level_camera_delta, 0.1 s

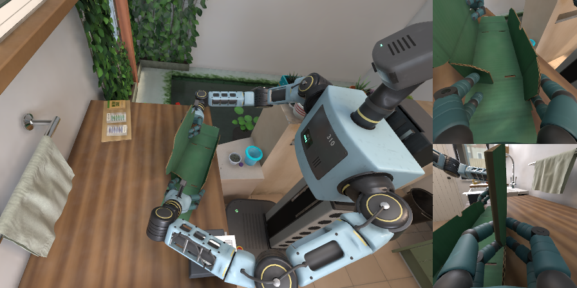R -1 669 598, -20 11 -97, -98 1 21, 0, tips 19 -6 129, 19 6 130, -19 7 130, -19 -5 130. L 17 707 348, 29 59 76, 93 0 -36, 90, tips 19 57 131, 19 -49 131, -19 -47 131, -19 53 131. Base. Camera 743, 14 76 63, 98 -18 0

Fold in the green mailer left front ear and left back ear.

R500502500502500500501t500526484i500460466m500459461r500541461 L496499506500500500495t500499500i500505500m500503500r500501500 B500500500
